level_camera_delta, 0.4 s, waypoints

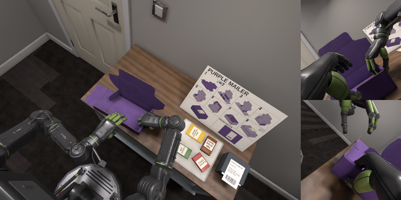R 30 925 268, -21 97 6, -92 -22 33, 3, tips 16 41 123, 20 60 126, 4 59 124, -12 56 121, -27 56 109. L -88 840 248, 47 73 49, -46 68 -58, 68, tips 15 -5 125, 21 -89 126, 4 -87 126, -12 -85 123, -29 -90 109. Base. Camera 1810, 6 91 42, 100 -7 0

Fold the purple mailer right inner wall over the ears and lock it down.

R477499464501513500497t503530483i499476489m500496498r500498499l500500500 L413488545457518507506t500503500i500498500m500496499r500494499l501497499 B500500500
